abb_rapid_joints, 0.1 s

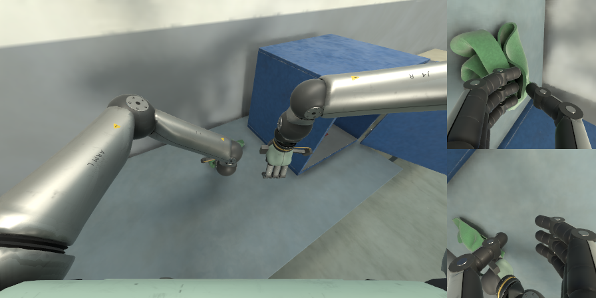R joints 118 39 -115 126 -70 3 -5, 470 -170 211, 18 1 -98, -98 1 -18, 39, tips 0 -29 145, 23 27 146, 0 27 146, -23 28 147. L joints 92 -1 -126 89 -64 -52 14, 652 13 92, 81 10 -58, 57 9 82, 9, tips 0 15 145, 23 -10 147, 0 -11 146, -23 -11 146. Torso joints 757. Base. Head 0 48. Camera 134 -1 682, 67 0 -75, 0 -100 0
T_ROB_R: MoveAbsJ [118.3,38.6,-115.5,126.2,-70.3,3.1,-4.6], vmax, fine, tool0;
T_ROB_R: g_MoveTo 38.5;
T_ROB_R: Set_thumb [0.0,-28.9,145.0];
T_ROB_R: Set_index [23.0,27.3,146.4];
T_ROB_R: Set_middle [0.0,27.3,146.4];
T_ROB_R: Set_ring [-23.0,27.5,146.5];
T_ROB_L: MoveAbsJ [92.2,-1.0,-125.8,89.2,-64.2,-51.7,13.5], vmax, fine, tool0;
T_ROB_L: g_MoveTo 9.1;
T_ROB_L: Set_thumb [0.0,15.3,144.8];
T_ROB_L: Set_index [23.0,-10.4,146.6];
T_ROB_L: Set_middle [0.0,-11.4,146.4];
T_ROB_L: Set_ring [-23.0,-11.1,146.3];
Set_torso [756.9];
Set_base [0.0,0.0,0.0];
Set_head [0.0,48.0];

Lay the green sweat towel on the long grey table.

T_ROB_R: g_MoveTo 38.4;
T_ROB_R: Set_thumb [0.0,-29.4,145.1];
T_ROB_R: Set_index [23.0,27.1,146.3];
T_ROB_R: Set_middle [0.0,27.2,146.5];
T_ROB_R: Set_ring [-23.0,27.5,146.6];
T_ROB_L: g_MoveTo 0.8;
T_ROB_L: Set_thumb [0.0,10.3,144.8];
T_ROB_L: Set_index [23.0,-6.1,147.0];
T_ROB_L: Set_middle [0.0,-7.4,146.4];
T_ROB_L: Set_ring [-23.0,-7.1,146.3];
Set_base [0.0,-0.1,0.0];
Set_head [-0.1,47.9];
